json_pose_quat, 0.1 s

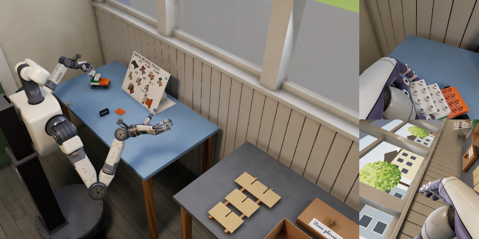R 480 -470 367, 93 -1 36, -2 -100 1, 96, tips 15 -12 123, 21 106 124, 4 106 125, -13 107 122, -28 104 102. L 609 514 118, 40 -45 -80, -74 -67 0, 39, tips 15 -9 124, 15 -82 125, 6 -45 63, -10 -42 56, -22 -42 51. Base. Camera -289 -1476 1410, 51 57 -65, 74 -67 -2
{"right": {"position": [0.480, -0.470, 0.367], "rotation": [0.010, 0.565, -0.002, 0.825], "gripper": 0.096, "thumb": [0.015, -0.012, 0.123], "index": [0.021, 0.106, 0.124], "middle": [0.004, 0.106, 0.125], "ring": [-0.013, 0.107, 0.122], "little": [-0.028, 0.104, 0.102]}, "left": {"position": [0.609, 0.514, 0.118], "rotation": [0.130, 0.868, -0.383, 0.287], "gripper": 0.039, "thumb": [0.015, -0.009, 0.124], "index": [0.015, -0.082, 0.125], "middle": [0.006, -0.045, 0.063], "ring": [-0.010, -0.042, 0.056], "little": [-0.022, -0.042, 0.051]}, "base": [0.000, 0.000, 0.000]}

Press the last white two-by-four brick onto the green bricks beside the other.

{"right": {"position": [0.480, -0.470, 0.366]}, "left": {"position": [0.609, 0.514, 0.099], "rotation": [0.131, 0.867, -0.386, 0.287], "gripper": 0.024, "thumb": [0.016, -0.025, 0.123], "index": [0.016, -0.068, 0.124], "middle": [0.006, -0.045, 0.062], "ring": [-0.010, -0.043, 0.056], "little": [-0.021, -0.042, 0.051]}}
